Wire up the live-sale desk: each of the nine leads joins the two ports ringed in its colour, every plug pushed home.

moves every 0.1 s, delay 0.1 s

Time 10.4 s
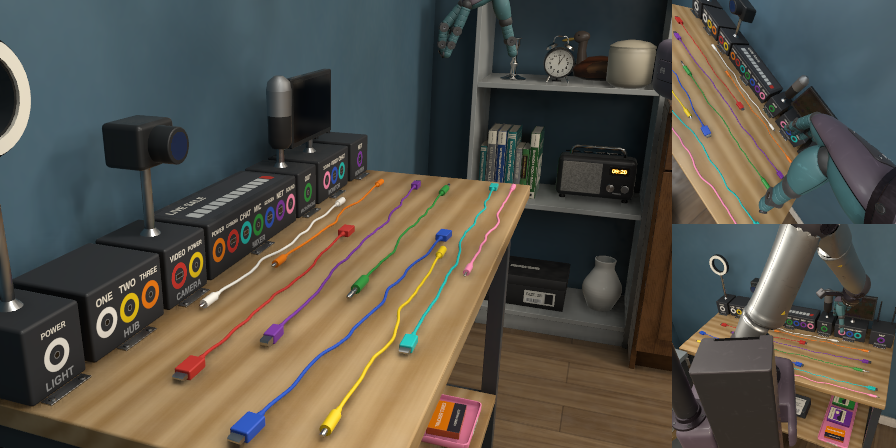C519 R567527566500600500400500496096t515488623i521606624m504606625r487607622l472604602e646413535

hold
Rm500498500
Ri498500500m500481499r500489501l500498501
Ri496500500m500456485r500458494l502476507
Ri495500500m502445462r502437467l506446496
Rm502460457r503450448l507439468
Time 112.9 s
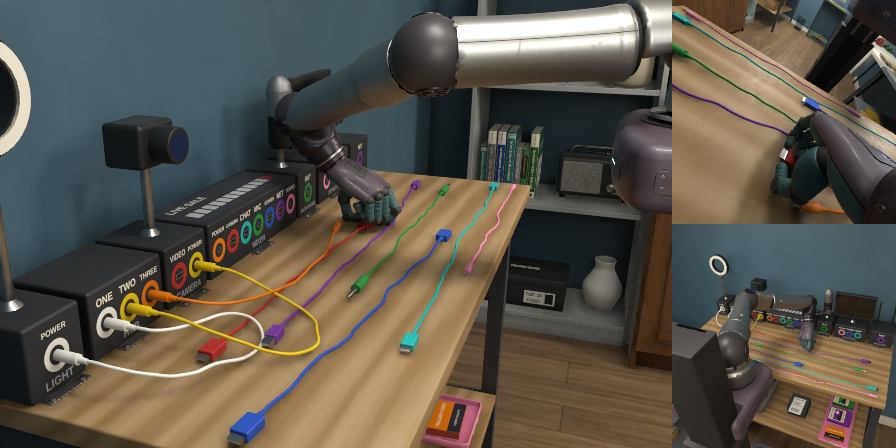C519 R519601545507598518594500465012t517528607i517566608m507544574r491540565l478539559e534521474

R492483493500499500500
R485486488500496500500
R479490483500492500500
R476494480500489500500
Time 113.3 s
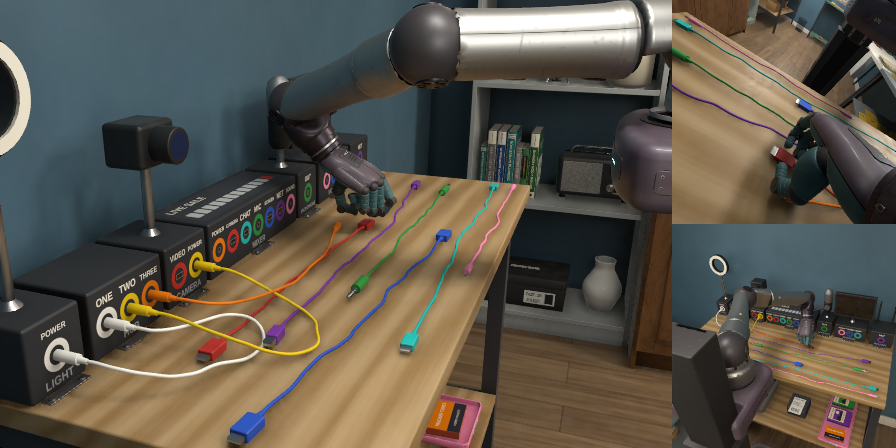C519 R516596542506598518594500467012t517528607i517566608m507544574r491540565l478539559e534518472

R474496479500487500500
R475497480500487500500
R478497483500489500500
R484498487500492501500
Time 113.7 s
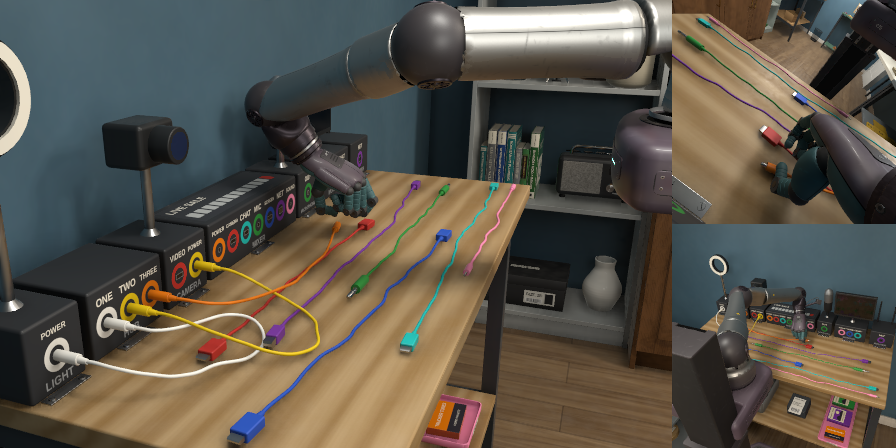C519 R507595535504598519598500481012t517528607i517566608m507544574r491540565l478539559e534517468

R491499492500495501500
R497499497
hold
hold
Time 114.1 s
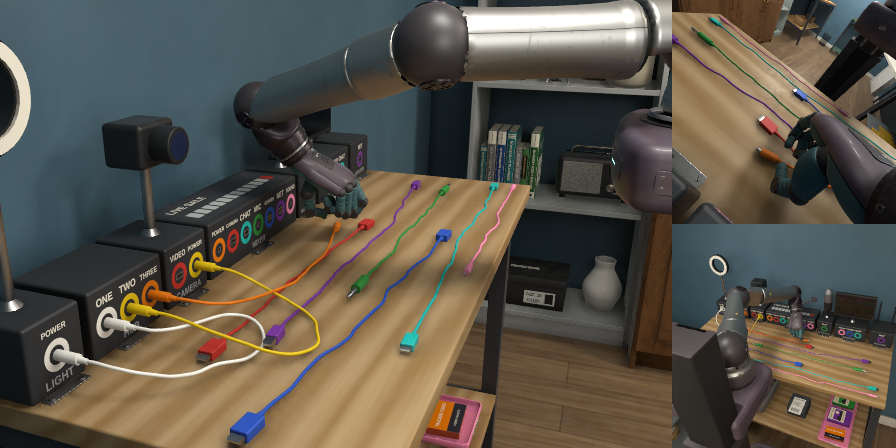C519 R504595533502598519599500487012t517528607i517566608m507544574r491540565l478539559e534517465

hold
R501506499
R501512497500501500500
R501518497
R501519499
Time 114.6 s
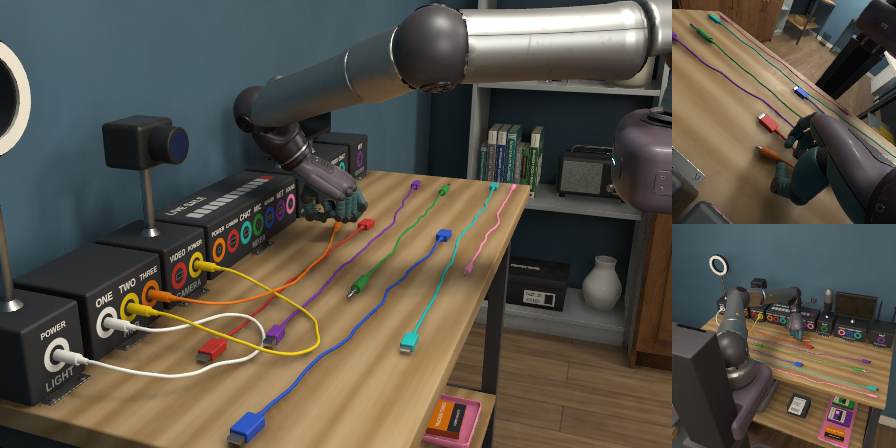C519 R504597532502598519599500486012t517528607i517566608m507544574r491540565l478539559e534518465

R502514504500501500500
R503509509
R503504510
R503502509
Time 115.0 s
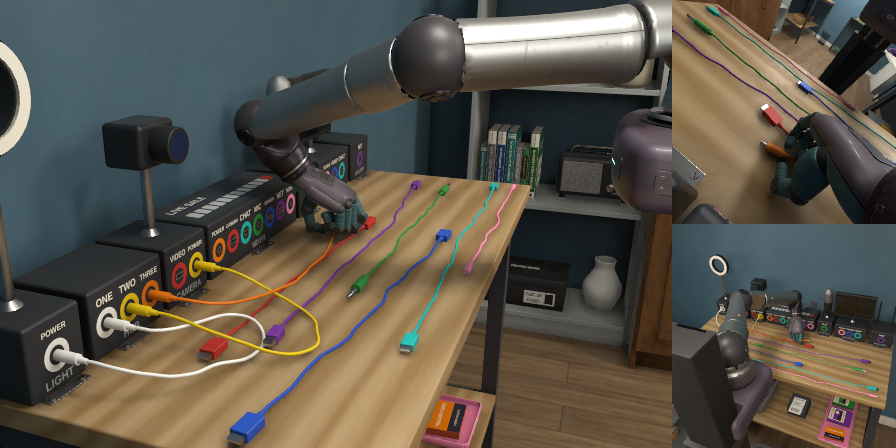C519 R504602533503598519599500485012t517528606i517566607m507544574r491540565l478539559e534521467

Rt501500500
Ri500499500
hold
Ri500499501
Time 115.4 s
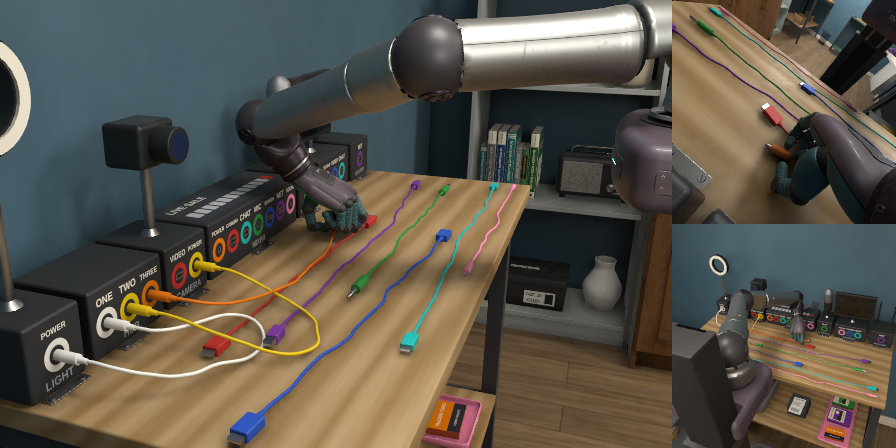C519 R504602535503598519599500485011t517529606i517566607m507544574r491540565l478539559e534521469

hold
Rt501500501
Rt500504500i500495500
Rt500505500
Ri501495500
R501501501i501495500
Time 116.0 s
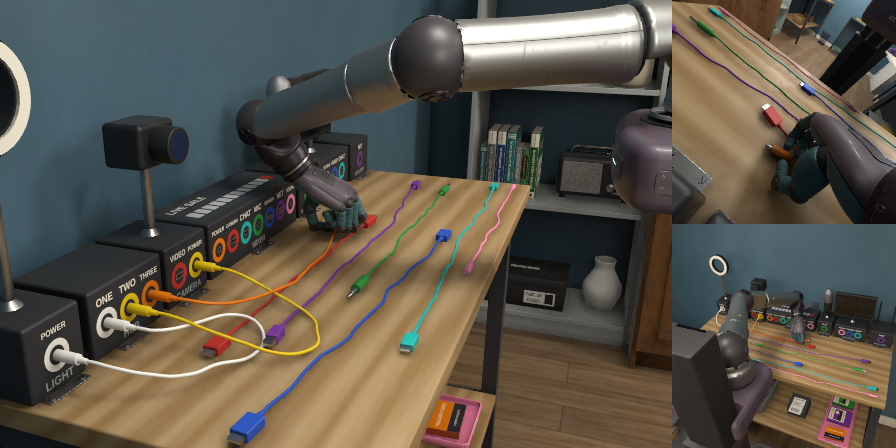C519 R504602535503598519599500485006t517532606i518562608m507544574r491540565l478539559e534521469

Ri501495500
Rt500498500i500495500
Rt500496500i500495500
Ri500495500
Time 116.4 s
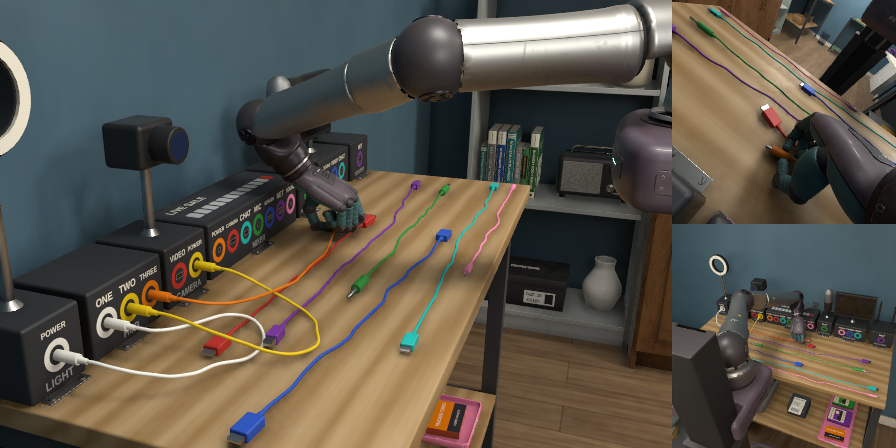C519 R504602535503598519599500485004t517532606i518558608m507544574r491540565l478539559e534521469

Ri501495500
Ri501495500
Ri501495499
Rt500503499i500497498
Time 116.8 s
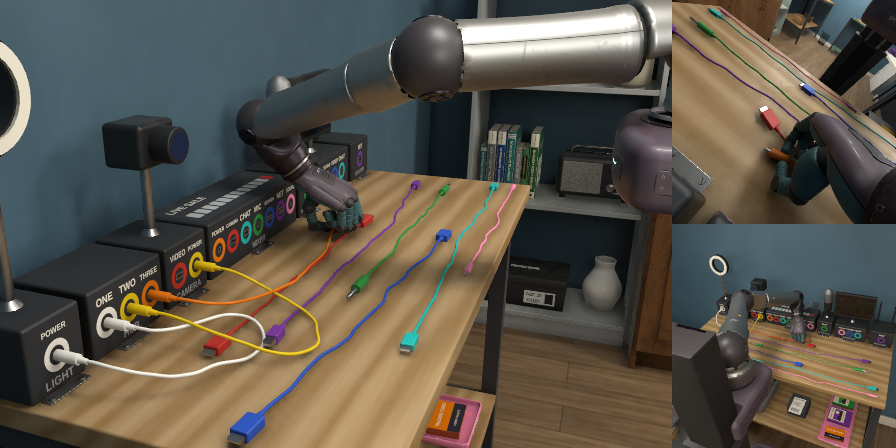C519 R504601535503598519599500485005t517529606i519554608m507544574r491540565l478539559e534521469

Rt501512495i502490493m500500497r499500498l501500498
Rt502519491i503484488r500500497
Rt502520490i504482487m500500497r500500497l501500497
Rt502519489i504481487m500500497r500500497
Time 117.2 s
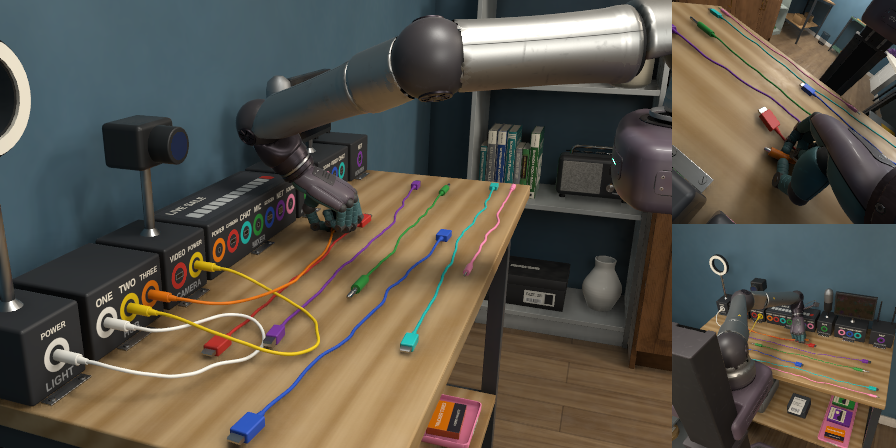C519 R504602535503598519599500485000t518534606i519554607m507544572r490540563l479540557e534521469

Ri504480486m500500497r500500497l500500498
R501500501t502519489m500500497r500500497l500500498
Rm500500497r500500497l500501498e500505500
Rt503520488i505479485m500500497l500501498
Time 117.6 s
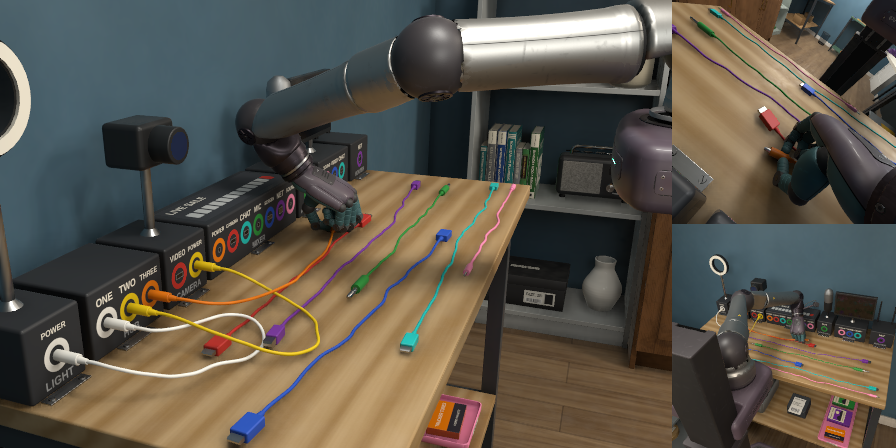C519 R504601535503598519599500485000t517534606i519554608m507544568r490540560l479540555e534521469

R501499500m500500497r500501498l500501498
R501498500
R501494500m500501497r500501498l500501498
R501491500
